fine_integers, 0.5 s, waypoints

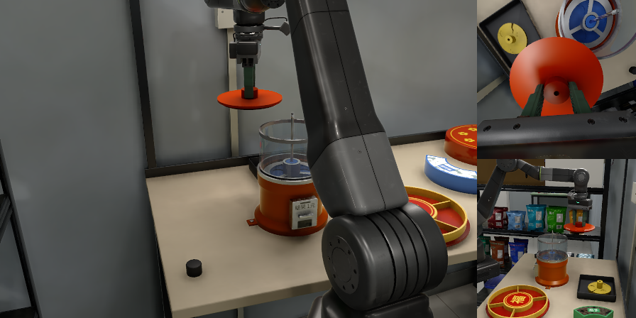R 419 -487 1089, 1 0 -100, -26 97 0, 39. Camera 35 536 1364, 35 -86 -38, -93 -37 -3
41909,-48743,108946,-4099,31080,-41,3906

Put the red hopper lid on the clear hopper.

32883,-44140,114145,-7904,30423,-15,32
